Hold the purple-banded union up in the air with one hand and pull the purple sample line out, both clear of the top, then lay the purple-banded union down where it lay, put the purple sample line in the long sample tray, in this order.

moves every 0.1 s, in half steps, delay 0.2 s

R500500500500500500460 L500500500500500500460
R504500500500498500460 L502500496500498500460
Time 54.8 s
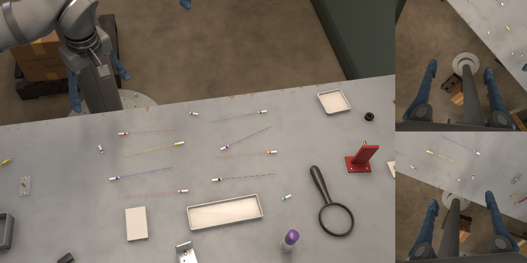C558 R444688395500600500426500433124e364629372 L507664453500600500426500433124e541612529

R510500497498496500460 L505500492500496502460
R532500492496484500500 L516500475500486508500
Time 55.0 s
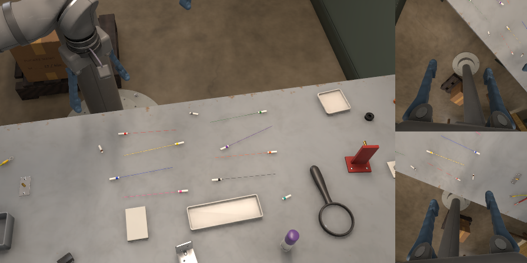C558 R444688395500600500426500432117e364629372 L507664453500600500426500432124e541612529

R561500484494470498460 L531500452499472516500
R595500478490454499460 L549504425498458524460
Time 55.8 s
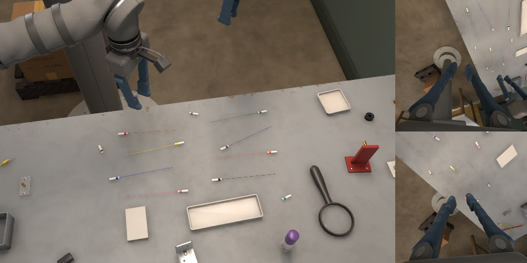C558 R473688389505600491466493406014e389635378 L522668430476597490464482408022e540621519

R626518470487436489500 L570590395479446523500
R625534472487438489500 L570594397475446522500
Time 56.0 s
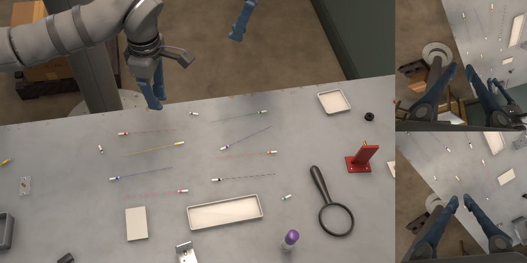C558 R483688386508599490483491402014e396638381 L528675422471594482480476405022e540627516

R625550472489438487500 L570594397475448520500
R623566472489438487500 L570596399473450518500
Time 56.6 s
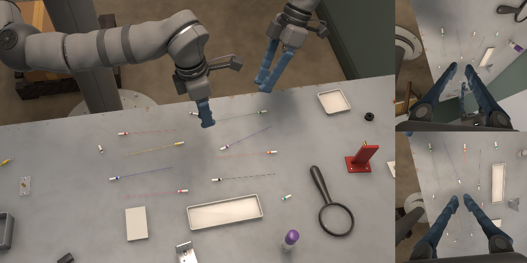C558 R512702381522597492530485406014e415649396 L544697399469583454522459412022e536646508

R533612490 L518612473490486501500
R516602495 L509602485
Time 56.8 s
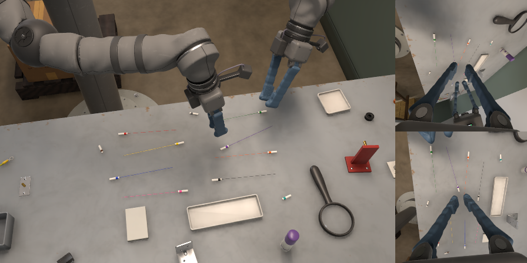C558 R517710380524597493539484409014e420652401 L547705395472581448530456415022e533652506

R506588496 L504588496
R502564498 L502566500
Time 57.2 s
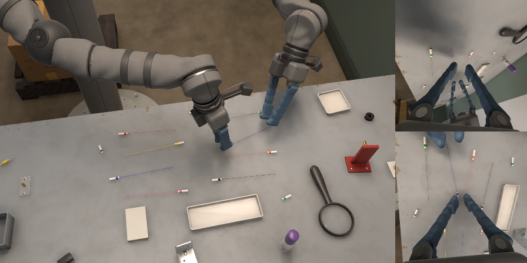C558 R519726379526596493542482411014e421657405 L549721393473579445532454417022e530659504

hold
hold
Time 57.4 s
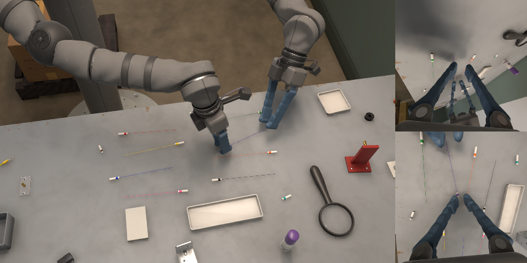C558 R519727379527596492542481411014e421658406 L549722393473579445532454417022e530660503

R500502500
hold
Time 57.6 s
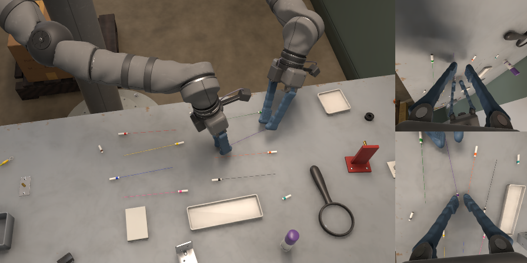C558 R519728379527596492541481411014e421658406 L549723393473579445532454418022e529660503

hold
R500502500500500500486
R500504502 L500504502
R500508504 L498508502
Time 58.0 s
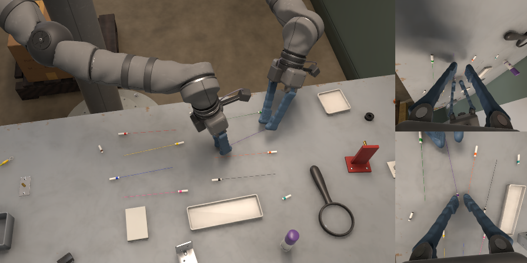C558 R519728379527596492541481411014e421658406 L549723393473579445532454418022e529660503

R500510504 L498512504502500500500
R500512504 L498512504
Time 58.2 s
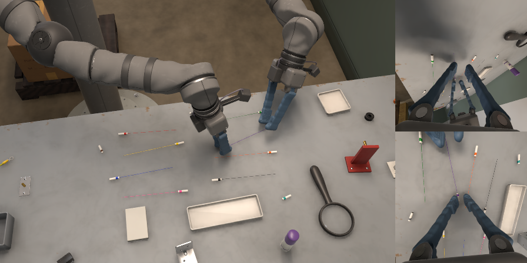C558 R519728379527596492541481411012e421659406 L549724393473579445532454417022e529660503

R500512502 L500512502
R500512502 L500512502
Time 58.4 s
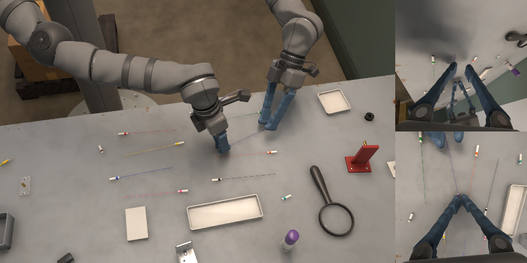C558 R519729379527596492541481411000e421659406 L548724393473580446532454417022e529661503

R500510502 L500510500
R500508500 L500508500
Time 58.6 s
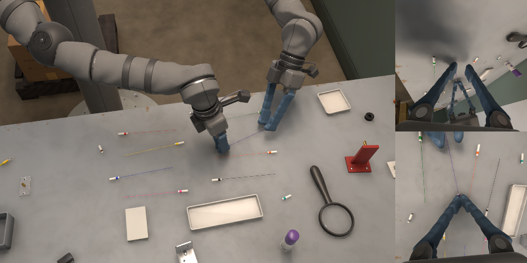C558 R519730380527596492541481411000e421659407 L548725394473580446532454417022e529661503

R500500500 L500498500
hold
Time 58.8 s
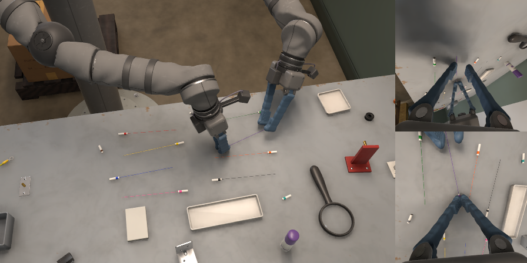C558 R519730380527596492541481411000e421660407 L548726394473580446532454417022e529661503

hold
hold
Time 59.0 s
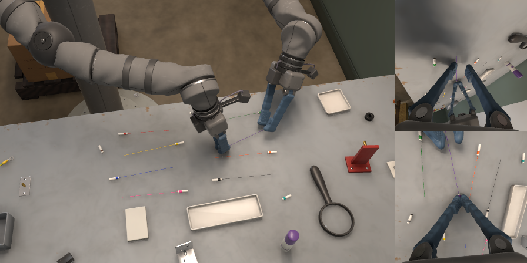C558 R519730380527596492541481411000e421660407 L548726394473580446532454417022e529661503

hold
hold
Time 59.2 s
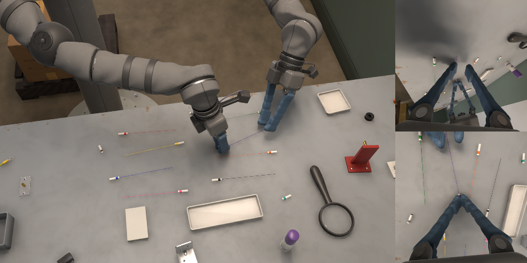C558 R519730380527596492541481411000e421660407 L548725394473580446532454417022e529661503

R500502500
R500506500
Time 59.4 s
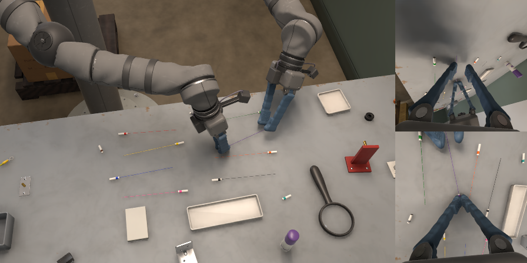C558 R519730380527596492541481411000e421660407 L548725394473580446532454417022e529661503

R498506500
R496506498
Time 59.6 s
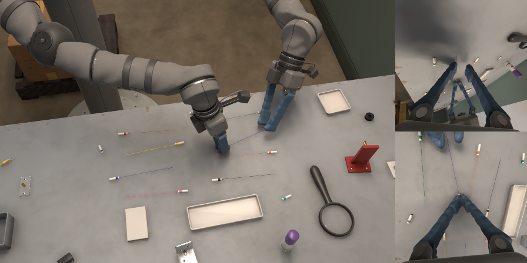C558 R519730380527596492541481411000e421660407 L548725394473580446532454417022e529661503

hold
R494506496 L500500500500500500478
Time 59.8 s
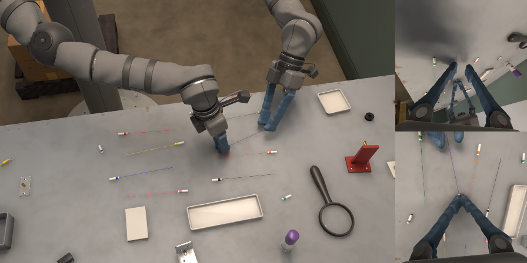C558 R519730380527596492541481411000e421660407 L548725394473580446532454417022e529661503

hold
L500500500
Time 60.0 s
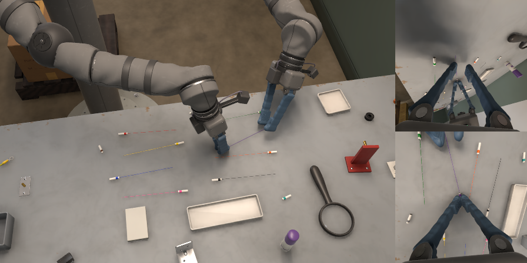C558 R519731379527596492541481411000e421660406 L548725394473580446532454417022e529661503

hold
hold
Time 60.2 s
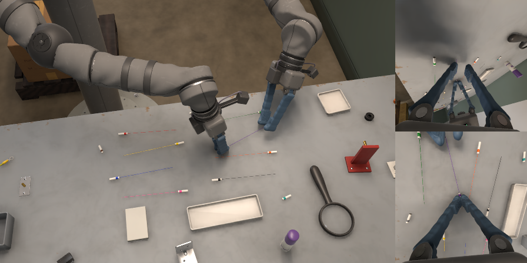C558 R518731379527596492541481411000e421660406 L548725394473580446532454417000e529661503

hold
hold
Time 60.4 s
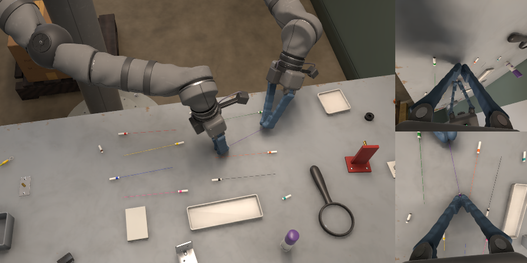C558 R518731379527596492541481411000e421660406 L548725394473580446532454417000e529661503

hold
L500500500500500500522
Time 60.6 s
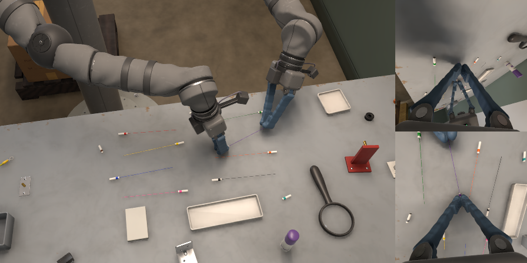C558 R518731379527596492541481411000e421660406 L548725394473580446532454417000e529661503

hold
hold
hold
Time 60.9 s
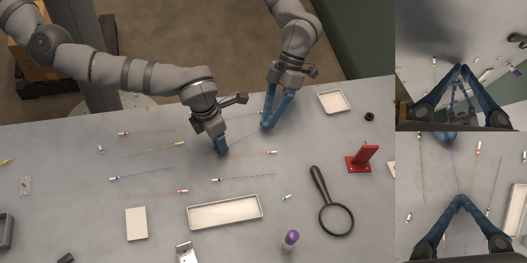C558 R518731379527596492541481411000e421660406 L548725394473580446532454417000e529661503

hold
hold
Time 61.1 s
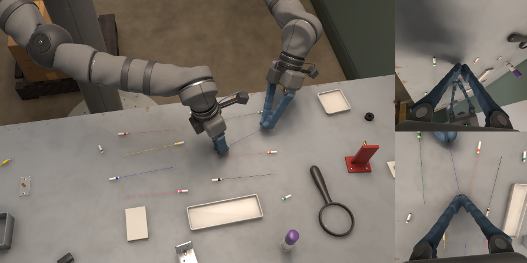C558 R518731379527596492541481411000e421660406 L548725394473580446532454417010e529661503

hold
hold
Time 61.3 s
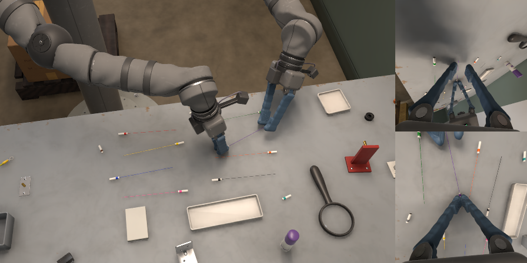C558 R518731379527596492541481411000e421660406 L548725394473580446532454417022e529661503

L500502500
R500504500 L500504498
hold
L500506498498500500500
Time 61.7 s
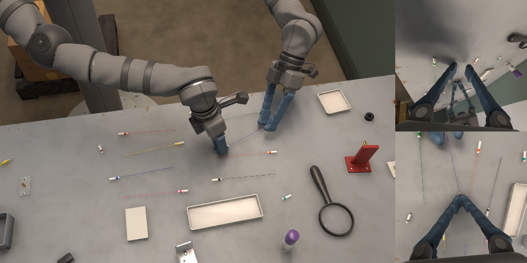C558 R518731379527596492541481411000e420660406 L548726394473580446532454417022e529661503

R498504498
hold
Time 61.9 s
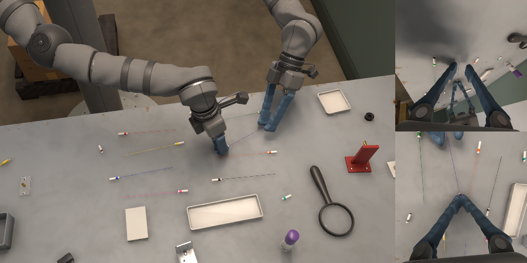C558 R518731379527596492541481411000e421660406 L548726393473580446532454417022e529661503

hold
hold
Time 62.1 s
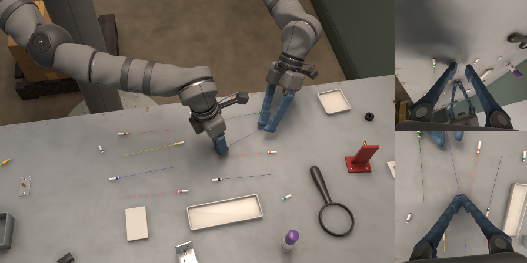C558 R518731379527596492541481411000e420660406 L548726393473579445532454417022e529662503

L500504500500500500495
L500508502500500500490
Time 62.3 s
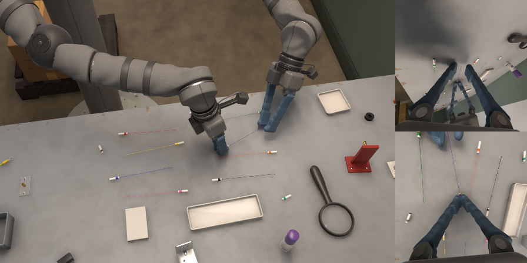C558 R518731379527596492541481411000e420661406 L548726393473579445532454418022e529662503

L500510502
R498504500 L500510502
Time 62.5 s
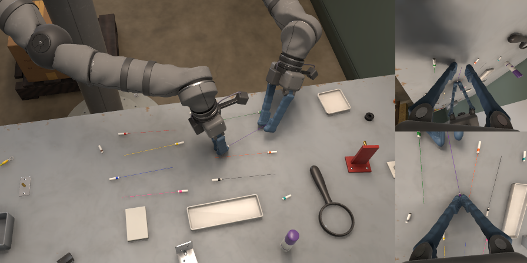C558 R518731379527596492541481411000e420661406 L548727393473579445532454418022e529662503

L500508500
hold
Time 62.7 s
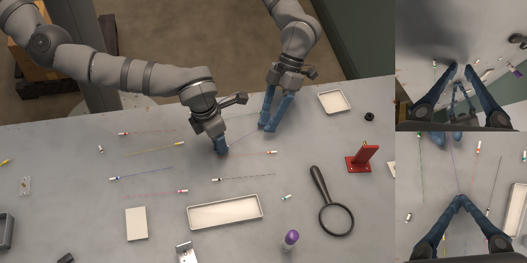C558 R518731379527596492541481411000e420661406 L548727394473579445532454418012e529662503

hold
hold
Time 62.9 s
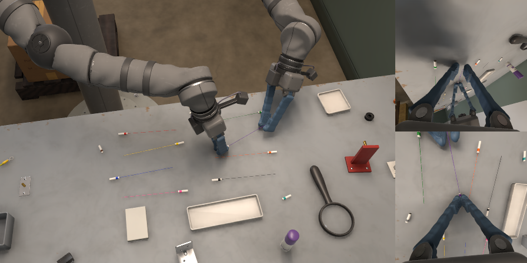C558 R518731379527596492541481411000e420661406 L548728394473579445532454418012e528662503

L500500500500500500488
hold
hold
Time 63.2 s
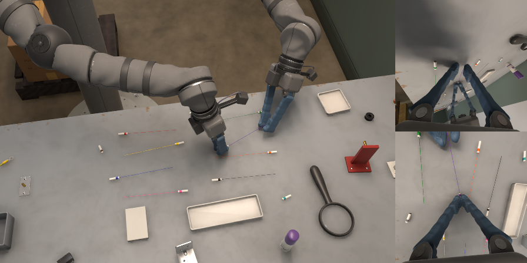C558 R518731379527596492541481411000e420661406 L548728394473579445532454418012e528662503

hold
hold
hold
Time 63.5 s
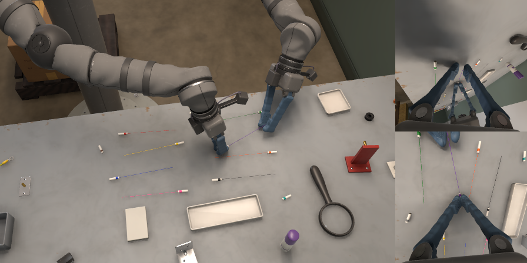C558 R518731379527596492541481411000e420661406 L548728394473579445532454418000e528662503

hold
hold
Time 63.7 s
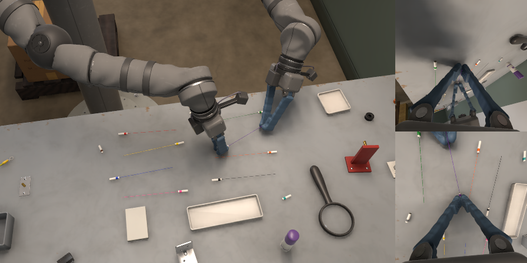C558 R518731379527596492541481411000e420661406 L548728394473579445532454418000e528662503

L500500500500500500514
hold
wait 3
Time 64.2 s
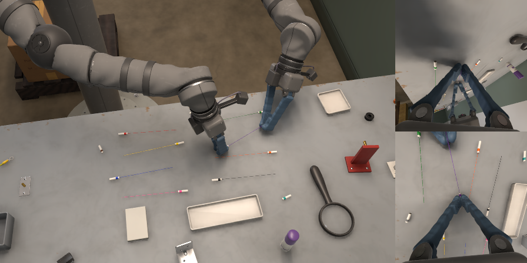C558 R518731379527596492541481411000e420661406 L548728394473579445532454418010e528662503

hold
hold
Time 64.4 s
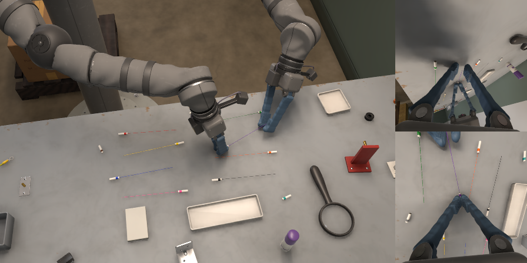C558 R518731379527596492541481411000e420661406 L548728394473579445532454418014e528662503

L498496500
L498492500
L498492500
L498494500
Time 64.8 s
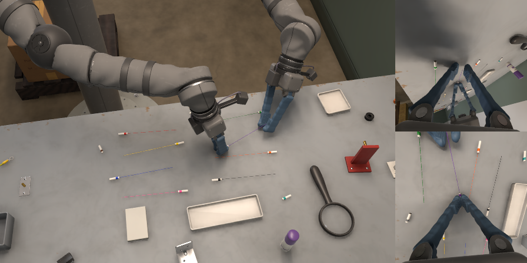C558 R518731379527596492541481411000e420661406 L548727394473579445532453418014e529662503

hold
hold
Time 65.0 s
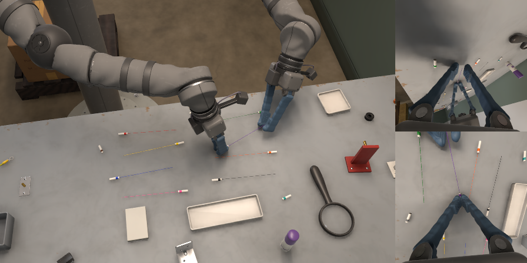C558 R518731379527596492541481411000e420661406 L548727394474579445532453418014e529662504

L500498500
L500498500500500500486
hold
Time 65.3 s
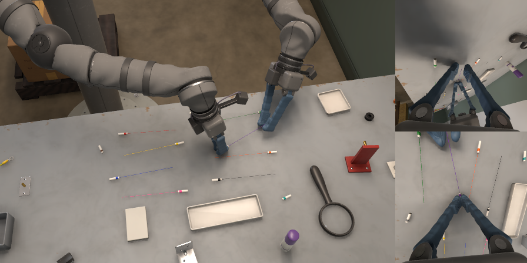C558 R518731379527596492541481411000e420661406 L548727394474579445532454418014e529662504

L500500500
hold
